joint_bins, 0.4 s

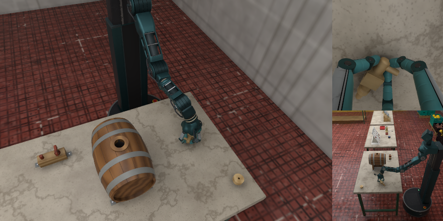R joints 4 42 59 22 -71 134, 655 -17 23, 1 -11 -99, -78 -62 5, 19, tips 0 -25 151, 10 6 149, -15 9 148. Torso joints 595. Base. Camera 1139 -471 1015, -54 35 -76, 48 87 6

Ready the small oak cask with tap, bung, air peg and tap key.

128 129 138 127 118 132 26 128 128 128 128 128 130 127 129 130 128 128 128 128
